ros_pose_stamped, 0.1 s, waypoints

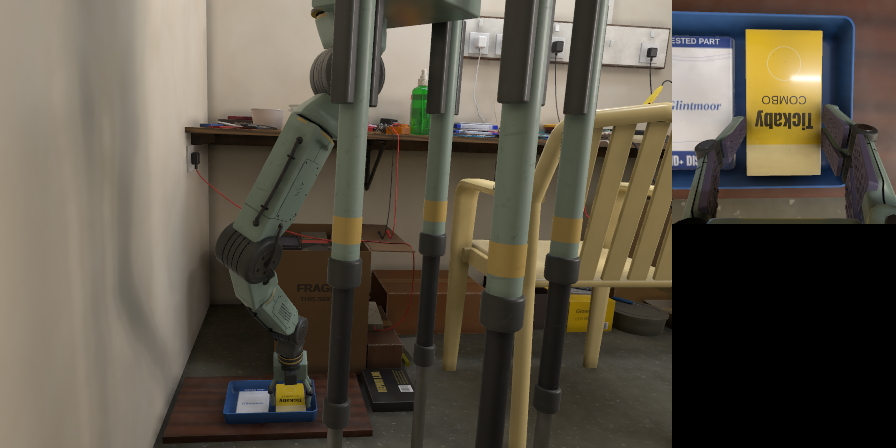R 499 -162 58, 21 -24 -95, -71 -71 3, 77. Camera -339 730 764, 61 -77 -18, -78 -62 3
pose: {position: {x: 0.4995, y: -0.1620, z: 0.0583}, orientation: {x: 0.913, y: -0.375, z: 0.143, w: 0.074}}
gripper: {position: 0.0768}

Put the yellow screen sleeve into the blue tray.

pose: {position: {x: 0.4993, y: -0.1622, z: 0.0485}, orientation: {x: 0.914, y: -0.373, z: 0.144, w: 0.074}}
gripper: {position: 0.0673}
